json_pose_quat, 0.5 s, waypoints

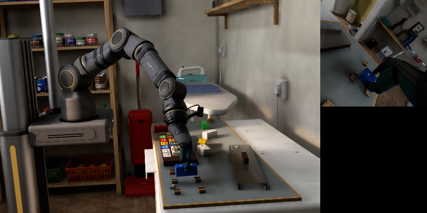R 410 -481 58, 1 0 -100, 4 -100 0, 10, tips 14 24 104, 12 56 105, 5 37 54. Base. Camera 303 -1425 399, 5 98 -18, 100 -6 -4
{"arm": {"position": [0.410, -0.481, 0.058], "rotation": [0.002, 1.000, 0.021, 0.005], "gripper": 0.010, "thumb": [0.014, 0.024, 0.104], "index": [0.012, 0.056, 0.105], "middle": [0.005, 0.037, 0.054]}, "base": [0.000, 0.000, 0.000]}

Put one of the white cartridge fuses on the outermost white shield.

{"arm": {"position": [0.412, -0.438, 0.033], "rotation": [0.002, 1.000, 0.003, 0.005], "gripper": 0.000, "thumb": [0.016, 0.051, 0.093], "index": [0.018, 0.029, 0.093], "middle": [0.005, 0.038, 0.052]}}
